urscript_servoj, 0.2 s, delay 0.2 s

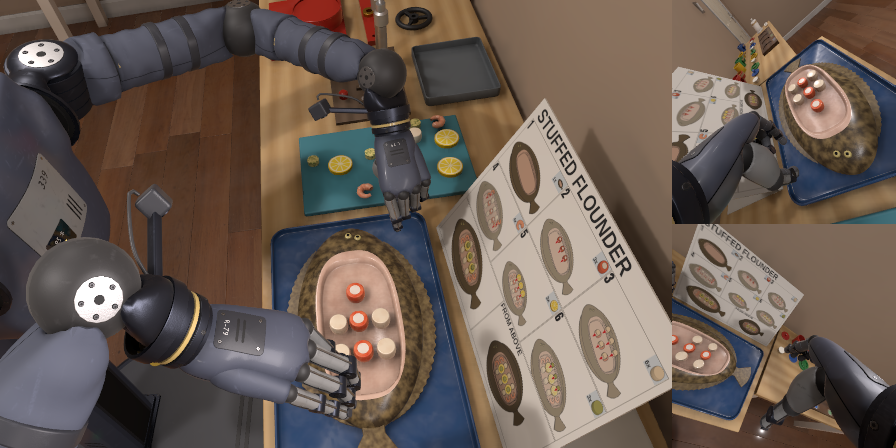R joints 105 66 -70 123 -97 95 -124, 458 -259 310, 0 0 -100, 100 0 0, 96, tips 15 -12 123, 21 106 124, 4 106 125, -13 107 122, -28 104 102. L joints 77 38 -75 84 102 -66 -40, 576 108 97, 0 -1 -100, -18 98 -1, 24, tips 15 -20 125, 15 -74 125, 6 -43 74, -10 -40 65, -21 -39 59. Torso joints 644. Base. Camera 565 -485 824, -9 62 -78, 99 0 -11
servoj([1.8351, 1.1470, -1.2160, 2.1500, -1.6968, 1.6578, -2.1711]) # right
rq_move(0) # right
set_thumb([0.015, -0.012, 0.123]) # right
set_index([0.021, 0.106, 0.124]) # right
set_middle([0.004, 0.106, 0.125]) # right
set_ring([-0.013, 0.107, 0.122]) # right
set_little([-0.028, 0.104, 0.102]) # right
servoj([1.3367, 0.6662, -1.3065, 1.4610, 1.7799, -1.1469, -0.7018]) # left
rq_move(192) # left
set_thumb([0.015, -0.020, 0.125]) # left
set_index([0.015, -0.074, 0.125]) # left
set_middle([0.006, -0.043, 0.074]) # left
set_ring([-0.010, -0.040, 0.065]) # left
set_little([-0.021, -0.039, 0.059]) # left
set_torso([0.644])
set_base([0.000, 0.000, 0.0000])

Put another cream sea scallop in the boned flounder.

servoj([1.3019, 0.7035, -1.2287, 1.2158, 1.9131, -1.3773, -1.1632]) # left
rq_move(194) # left
set_thumb([0.016, -0.020, 0.125]) # left
set_index([0.015, -0.073, 0.125]) # left
set_ring([-0.010, -0.040, 0.066]) # left
set_base([0.000, 0.000, 0.0001])
